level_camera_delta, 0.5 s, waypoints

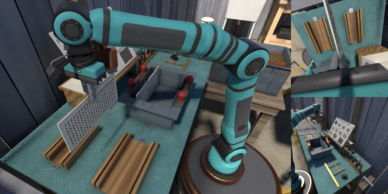R -171 367 436, 0 100 0, -91 0 41, 3. Base. Camera 639, 0 65 76, 100 0 0

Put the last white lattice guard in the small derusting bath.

R674486628500500500497 B500500500
